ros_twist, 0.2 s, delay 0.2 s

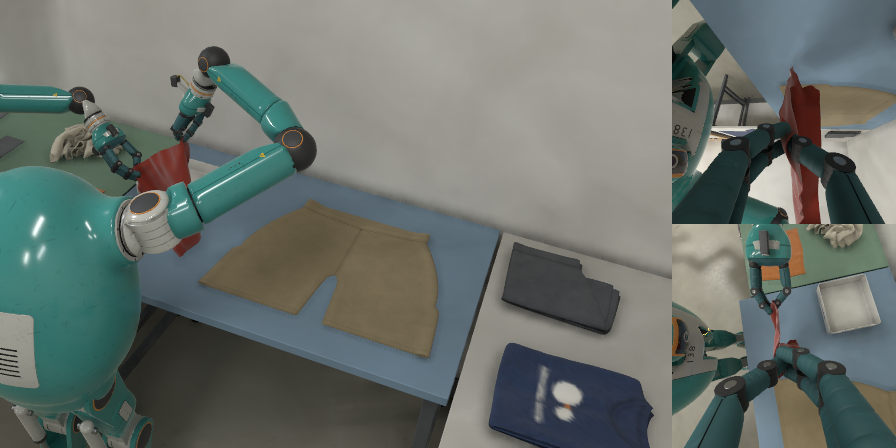R 399 -133 1180, 6 40 -91, 96 -26 -5, 0, tips 0 -4 146, 12 0 146, -12 5 148. L 398 0 1035, -29 -74 -61, 94 -35 -2, 0, tips 0 6 146, 12 -1 147, -12 -3 148. Base. Camera -1027 -789 2093, 79 14 -60, 23 -97 9

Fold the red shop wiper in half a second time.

right_twist: {linear: {x: 0.008, y: -0.013, z: -0.010}, angular: {x: -0.08, y: 0.19, z: -0.62}}
right_gripper: {position: 0.000}
right_thumb: {thumb_x: 0.000, thumb_y: 0.000, thumb_z: 0.000}
right_index: {index_x: 0.000, index_y: 0.000, index_z: 0.000}
right_middle: {middle_x: 0.000, middle_y: 0.000, middle_z: 0.000}
left_twist: {linear: {x: -0.003, y: 0.010, z: 0.019}, angular: {x: 0.11, y: -0.02, z: 0.08}}
left_gripper: {position: 0.000}
left_thumb: {thumb_x: 0.000, thumb_y: 0.000, thumb_z: 0.000}
left_index: {index_x: 0.000, index_y: 0.000, index_z: 0.000}
left_middle: {middle_x: 0.000, middle_y: 0.000, middle_z: 0.000}
cmd_vel: {linear: {x: 0.000, y: 0.000}, angular: {z: 0.00}}
